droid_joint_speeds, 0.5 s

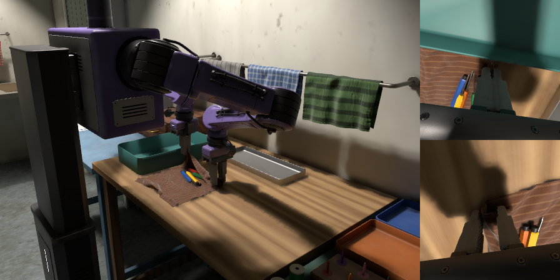R joints 67 35 78 111 -91 -89 18, 374 -75 23, 0 0 -100, -100 0 0, 24. L joints 60 46 93 119 -86 -101 14, 379 122 68, 0 0 -100, 100 -1 0, 3. Torso joints 823. Base. Camera -330 -939 536, 58 75 -32, 79 -62 -1

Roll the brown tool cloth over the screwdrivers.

[0.00, 0.00, 0.00, 0.00, 0.00, 0.00, 0.00, 0.82, 0.00, 0.00, 0.00, 0.00, 0.00, 0.00, 0.00, 0.95, 0.000, 0.000, 0.000, 0.000]
